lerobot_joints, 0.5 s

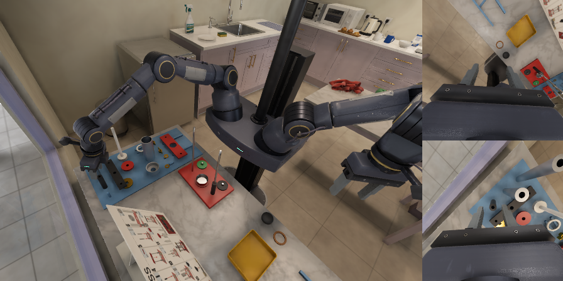R joints -3 70 -11 45 -21 56 49, 698 -232 116, 16 -13 -98, -64 -77 0, 41. L joints -56 -39 -53 108 -51 98 43, 253 441 365, 0 0 -100, 65 -76 0, 63. Torso joints 591. Base. Camera 713 362 762, -53 -48 -70, -73 67 9
{"right_j1.pos": -3.1, "right_j2.pos": 70.5, "right_j3.pos": -10.8, "right_j4.pos": 45.2, "right_j5.pos": -20.7, "right_j6.pos": 56.3, "right_j7.pos": 48.7, "right_grip.pos": 37, "left_j1.pos": -56.2, "left_j2.pos": -38.7, "left_j3.pos": -53.4, "left_j4.pos": 107.6, "left_j5.pos": -50.5, "left_j6.pos": 98.4, "left_j7.pos": 43.4, "left_grip.pos": 57, "t1.pos": 590.9, "forward.pos": 0.0, "left.pos": 0.0, "turn_left.pos": 0.0}

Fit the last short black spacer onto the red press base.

{"right_j1.pos": -1.8, "right_j2.pos": 74.7, "right_j3.pos": -11.2, "right_j4.pos": 44.2, "right_j5.pos": -20.7, "right_j6.pos": 53.0, "right_j7.pos": 49.2, "right_grip.pos": 37, "left_j1.pos": -56.2, "left_j2.pos": -38.7, "left_j3.pos": -53.3, "left_j4.pos": 107.6, "left_j5.pos": -50.5, "left_j6.pos": 98.4, "left_j7.pos": 43.4, "left_grip.pos": 57, "t1.pos": 590.9, "forward.pos": 0.0, "left.pos": 0.0, "turn_left.pos": 0.0}
